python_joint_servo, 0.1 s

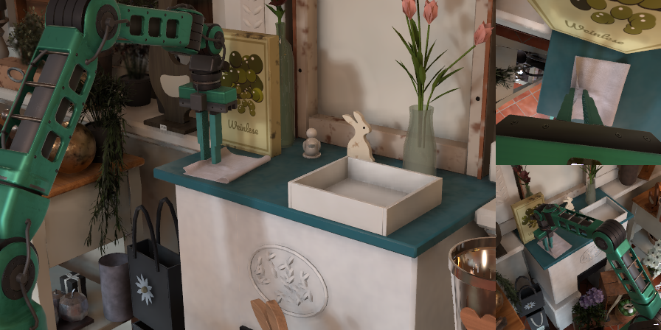R joints -12 33 1 77 2 69 3, 921 88 20, 0 0 -100, 14 -99 0, 20. Camera -346 -1191 632, 69 64 -33, 67 -74 -3
arm.servo_j([-0.217, 0.572, 0.014, 1.349, 0.032, 1.208, 0.055])
arm.gripper.move(0.020)

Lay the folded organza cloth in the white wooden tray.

arm.servo_j([-0.231, 0.577, 0.019, 1.341, 0.041, 1.212, 0.066])
arm.gripper.move(0.044)
